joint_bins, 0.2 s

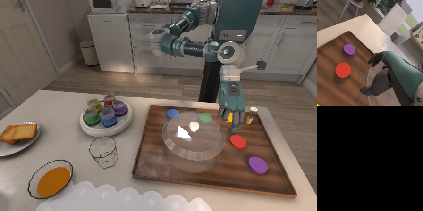R joints 77 34 -77 92 50 -73 51, 644 -62 120, 0 -2 -100, 99 13 0, 67, tips 15 6 125, 24 89 125, 7 88 125, -10 40 66, -21 39 59. Torso joints 600. Base. Camera 1086 -240 529, -76 -12 -63, -14 99 -2

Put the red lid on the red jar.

119 114 123 118 118 137 128 180 128 128 128 128 128 128 128 128 128 128 128 128 128 128 128 128 128 128 128
